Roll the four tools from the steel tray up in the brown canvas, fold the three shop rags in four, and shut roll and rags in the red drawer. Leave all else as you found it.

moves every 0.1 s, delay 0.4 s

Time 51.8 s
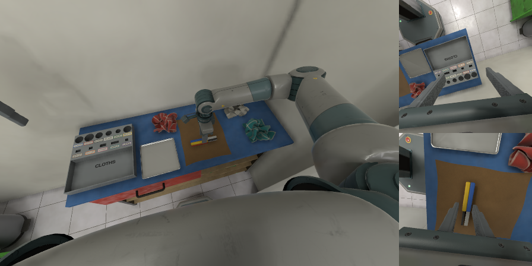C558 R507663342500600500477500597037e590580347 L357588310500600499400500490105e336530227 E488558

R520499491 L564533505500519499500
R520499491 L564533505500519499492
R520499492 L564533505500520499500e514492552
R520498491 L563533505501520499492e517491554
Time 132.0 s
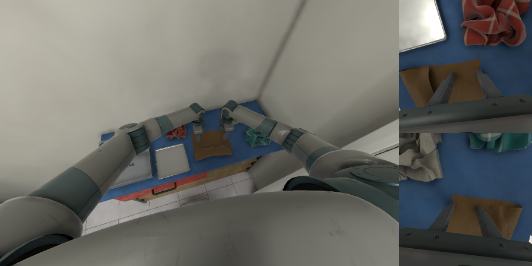C558 R541707374501600500513500401061e599623314 L497707368500600500482500598061e441611311 E488558

R500502495500500500495 L499502495500500500495
R500503494 L500502494
R500502495500500500496 L499502495499500500496
R500503494 L500503494
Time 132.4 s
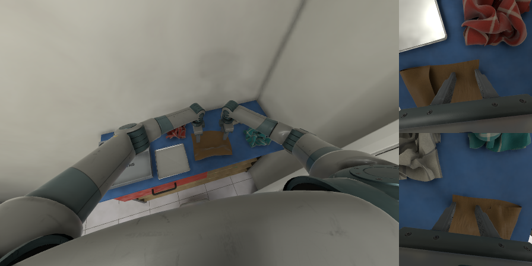C558 R541707373500600501513501401052e600623313 L497707368500600500482500598052e440611311 E488558

R500502495500500500496 L499503495500500499496
R500503494 L500502494
R500503495500500500496 L499503494500500500496
R500503494 L500503494
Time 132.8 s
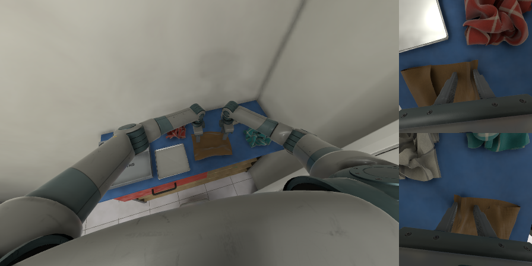C558 R541707372500600501513501401044e600623313 L497707367500600500482500598044e439611310 E488558

R500503495500500500495 L499503494499499500496
R501503494 L500503493
R500503495500500500496 L499502494499499500496
R501503494 L500503494
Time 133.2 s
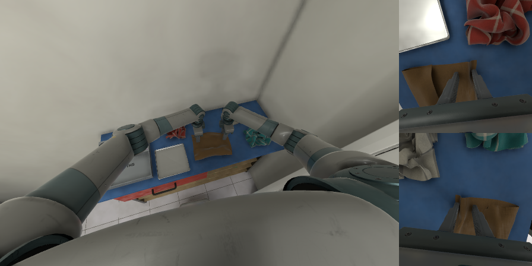C558 R541707371500600501513501401036e601624312 L497707366500600500482500598036e439612310 E488558

R500503495500500500496 L499503494500500500496
R501503494 L500503494
R500502495499500500496 L500503494499500499495
R501502494 L500503493
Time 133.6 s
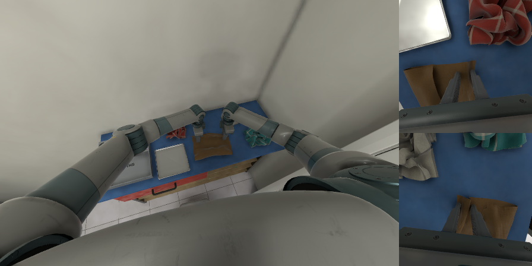C558 R541707370500600501513501401028e601624312 L497707365500600500482500598028e438612310 E488558

R501503495500500500496 L499503494499500500496
R501503494 L500503493
R501503494500500500495 L499503493500500500495
R501503494 L500503493
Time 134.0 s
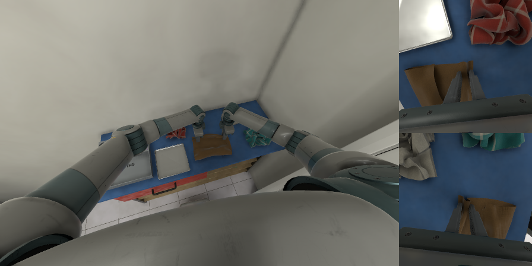C558 R541707370500600501513501401020e602624311 L498707364500600500482500598020e438612310 E488558

R501503494499500499497 L499503493499500500497
hold
R501503493499500499495 L499503493499500500497
R501503493
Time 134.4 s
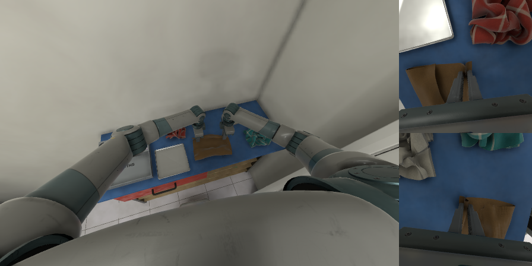C558 R542707369500600501513501401013e603624311 L498707364500600501482500598012e437612309 E488558

R501503492499500500495 L500503492
R501503492499500500495
L499503493
hold
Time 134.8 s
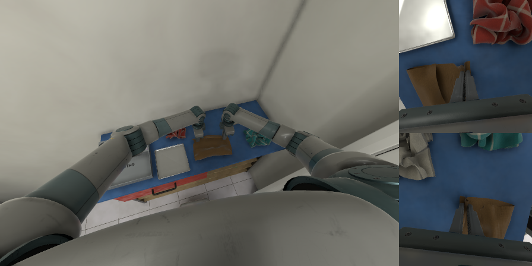C558 R542707368500600501513501401010e603624310 L498707363500600500482500598003e437613309 E488558

hold
L499504495
hold
hold
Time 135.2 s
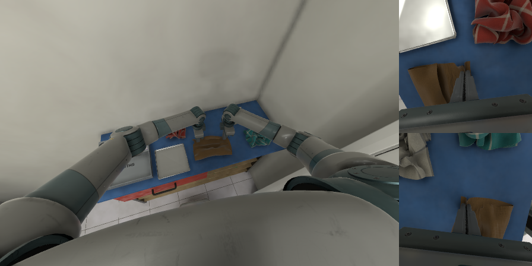C558 R542707367500600501513501401003e604624310 L498707362500600501482500598003e436613309 E488558

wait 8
R501499495 L499499495
R501494496498499499500 L498494495499499500500
R501489496 L498489496
R501486499499498500500 L497486498499498500500
R500488499 L498488499
hold
hold
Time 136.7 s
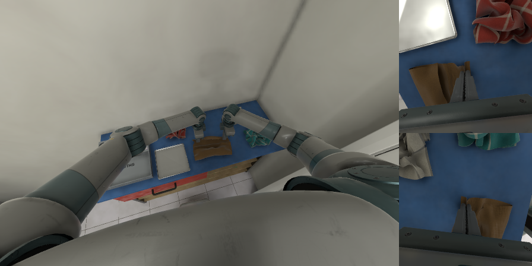C558 R542707366500600500513500401003e604624310 L498707361500600500482500598002e436613308 E488558

hold
hold
hold
hold
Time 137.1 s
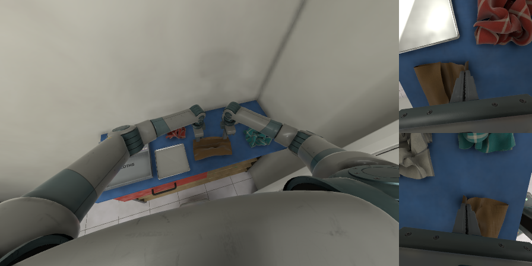C558 R542704366500600500515500401003e605623310 L498704361500600499480501598002e434612309 E488558

R500499500
hold
hold
L499499499
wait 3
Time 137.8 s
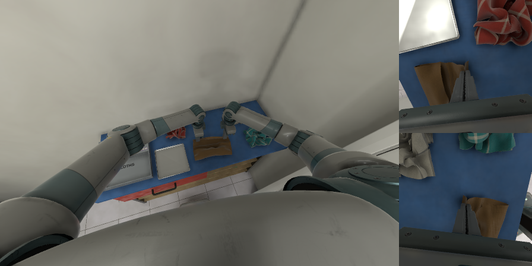C558 R542704366500600499515499401003e605622311 L498704361500600499480501598002e434612309 E488558

R499499499e495504499
Re490512492
R499499499e484521485
Re479527480
Re475530478
Re472530477
Re470528477
R500499498500500499500e467527478
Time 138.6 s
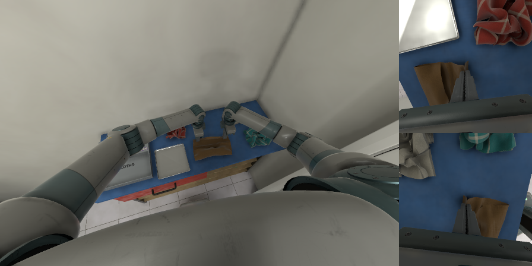C558 R542704367500600499515499401003e603625308 L498704361500600499480501598002e434612309 E488558

Re465525479
Re463524480
Re462521481
Re469516486
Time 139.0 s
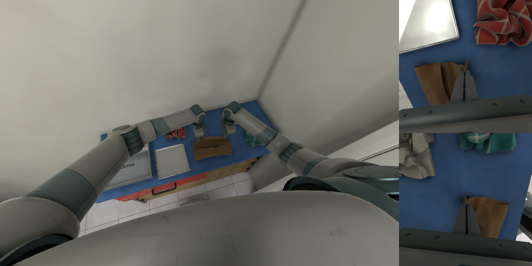C558 R542703367500600499515499401003e596634301 L498704361500600499480501598002e434612309 E488558

R500500499
hold
hold
hold
